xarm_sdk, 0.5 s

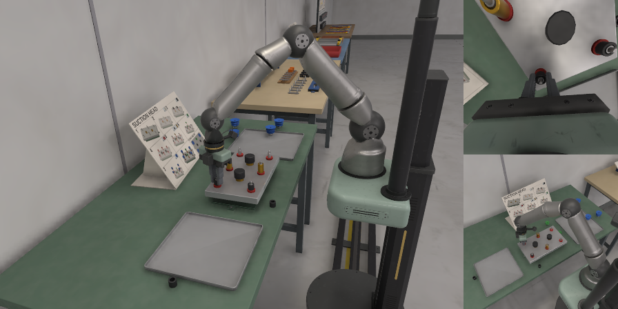R 510 242 85, 0 0 -100, -93 37 0, 20. Base. Camera 60 1218 700, 33 -84 -44, -94 -35 -5
arm.set_servo_cartesian([509.6, 242.4, 85.3, -179.8, -0.1, -111.7])
arm.set_gripper_position(158)
base.move(0.0, 0.0, 0.0)

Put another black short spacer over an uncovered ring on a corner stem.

arm.set_servo_cartesian([509.5, 242.5, 84.2, -179.7, 0.0, -111.6])
arm.set_gripper_position(266)
base.move(0.0, 0.2, 0.0)
